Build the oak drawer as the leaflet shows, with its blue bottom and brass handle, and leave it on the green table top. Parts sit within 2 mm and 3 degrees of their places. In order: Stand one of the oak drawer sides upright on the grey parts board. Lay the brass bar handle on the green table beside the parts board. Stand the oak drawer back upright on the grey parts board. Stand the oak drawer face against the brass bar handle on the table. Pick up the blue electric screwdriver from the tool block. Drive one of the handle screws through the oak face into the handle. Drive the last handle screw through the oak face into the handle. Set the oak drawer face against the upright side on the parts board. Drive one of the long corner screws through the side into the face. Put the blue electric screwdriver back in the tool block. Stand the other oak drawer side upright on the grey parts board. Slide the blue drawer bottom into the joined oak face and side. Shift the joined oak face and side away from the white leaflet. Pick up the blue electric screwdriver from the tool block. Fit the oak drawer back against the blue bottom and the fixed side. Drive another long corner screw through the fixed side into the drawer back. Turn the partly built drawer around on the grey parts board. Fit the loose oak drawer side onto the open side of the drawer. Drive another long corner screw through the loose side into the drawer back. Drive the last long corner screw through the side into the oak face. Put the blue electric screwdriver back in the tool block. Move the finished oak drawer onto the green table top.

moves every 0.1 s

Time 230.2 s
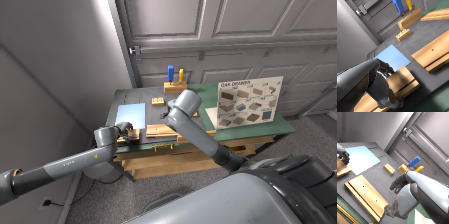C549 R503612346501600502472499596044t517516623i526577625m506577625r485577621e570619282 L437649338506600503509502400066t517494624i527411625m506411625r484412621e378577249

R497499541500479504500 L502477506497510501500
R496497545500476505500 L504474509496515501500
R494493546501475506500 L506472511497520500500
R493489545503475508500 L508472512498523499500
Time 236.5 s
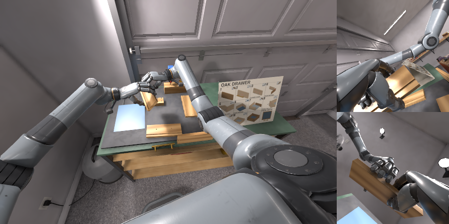C549 R466599383432569474437427473008t516534623i525559624m506559624r486558622e540590322 L469600364566571524433571476073t517498624i528408625m506409625r484410621e392582267

Lt500509499i501491500m500492500r499492500
Li501491500
Lt500505500i501495500m500496500
Li500501500r500499500
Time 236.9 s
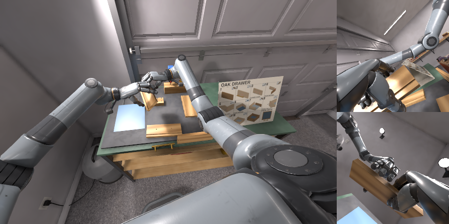C549 R466598383432569474436428473008t516534623i525559624m506559624r486558621e540591322 L469600364566571524433570476088t517506623i528400625m506402625r483402621e392582267

Lt500498501i500503500
Lt500498500i500502499
hold
hold
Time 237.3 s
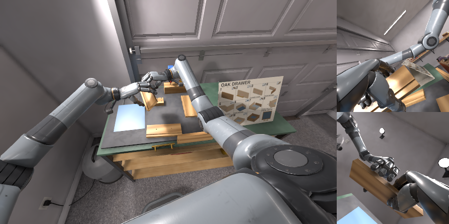C549 R466599383432569474436428473008t516534623i525559624m506559624r486558622e540591322 L469600364566571524433570476085t517504624i528403625m506402625r483402621e392582267

hold
R501499499 L497497499
R503501499499502500500 L494493497
R508506498496505499500 L491489496e493492496
R514512495494509497500 L489487495
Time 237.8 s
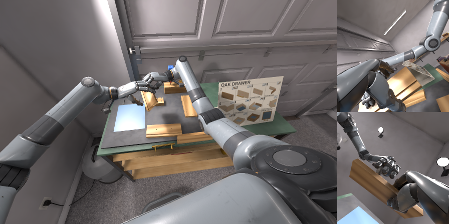C549 R468600382432569474435427477008t516534623i525559624m506559624r486558622e542593320 L467598363566571524433571476085t517504623i528403624m506402625r483403621e390581266

R521517492490513495500 L490488496
R527520488487517492500 L493492497
R528518484485519490500 L496495498
R525515479485518488500
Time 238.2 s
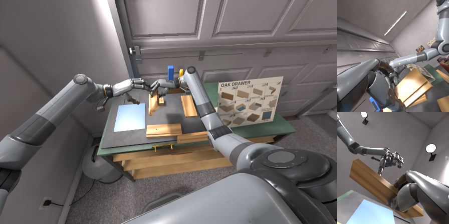C549 R477607379434572478426432502008t516534623i525559624m506559624r486558621e553607308 L464594362566571524433570476085t517504623i528403624m506402625r483403621e388579264

R520511475485516486500t509546473r501490495
R515507473486515485500e522517470
R511503471487515484500e519513474
R507500469488514482500r501493497
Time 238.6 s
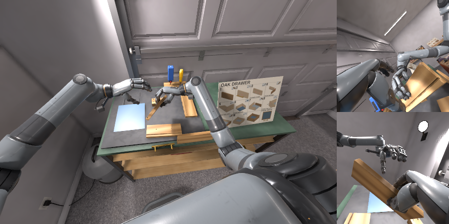C549 R486612367446581476418456537008t517534624i525559624m506558624r487557620e563615294 L464594362566571524433570476085t517504623i528403624m506402625r483403621e388579264

R502499468490513481500
R498499467491513481500
R493499466492513480500
R487499466493513480500
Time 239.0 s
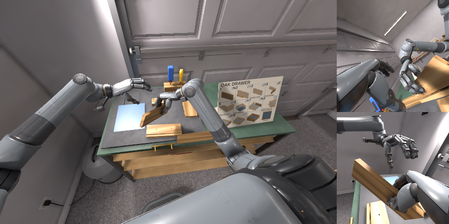C549 R486612352466590473419486557008t518534624i525559624m506558624r487557620e569616290 L464594362566571524433570476085t517504623i528403624m506402625r483403621e388579264

R480501467496514480500
R475503468498516481500
R469506471501517482500
R463510473503518484500
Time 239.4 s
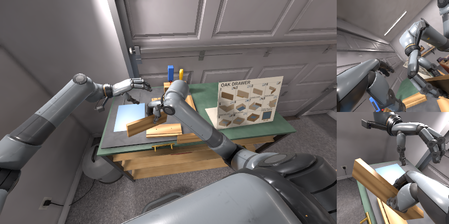C549 R476614339487596476434510575008t518534624i525559624m506558624r487557620e564615294 L464594362566571524433570476085t517504623i528403624m506402625r483403621e388579264

R458515478505518486500
R454518482507519488500
R452521487509520492500
R452524491510519495500
